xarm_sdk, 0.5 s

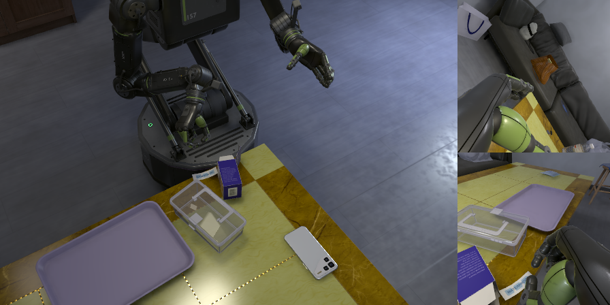R 385 -192 557, 57 5 -82, 23 -97 10, 7, tips 17 27 106, 19 54 106, 6 45 64, -10 42 57, -21 41 52. L 499 113 805, 72 -69 -3, -68 -71 19, 96, tips 15 12 123, 21 -106 124, 4 -106 125, -13 -107 122, -28 -104 102. Camera 1262 -627 1657, -56 34 -76, 53 85 0
right.set_servo_cartesian([384.5, -192.3, 557.4, 173.3, -34.1, 16.9])
right.set_gripper_position(63)
right.move_thumb(16.7, 27.2, 105.6)
right.move_index(19.0, 54.1, 106.2)
right.move_middle(6.3, 44.7, 63.9)
right.move_ring(-10.1, 42.1, 57.2)
right.move_little(-21.4, 41.5, 51.7)
left.set_servo_cartesian([499.5, 113.5, 804.6, 99.7, -78.9, 36.7])
left.set_gripper_position(850)
left.move_thumb(15.0, 12.0, 123.1)
left.move_index(21.1, -105.6, 124.2)
left.move_middle(4.0, -106.2, 125.3)
left.move_ring(-12.6, -106.9, 121.5)
left.move_little(-28.2, -104.4, 102.2)

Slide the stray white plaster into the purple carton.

right.set_servo_cartesian([353.9, -151.2, 517.0, 177.4, -37.5, 2.9])
right.set_gripper_position(0)
right.move_thumb(17.3, 36.3, 106.7)
right.move_index(19.0, 50.8, 107.7)
right.move_middle(6.3, 43.8, 74.7)
right.move_ring(-10.1, 40.1, 66.0)
right.move_little(-21.5, 38.6, 59.5)
left.set_servo_cartesian([499.2, 114.0, 804.9, 99.8, -78.9, 36.5])
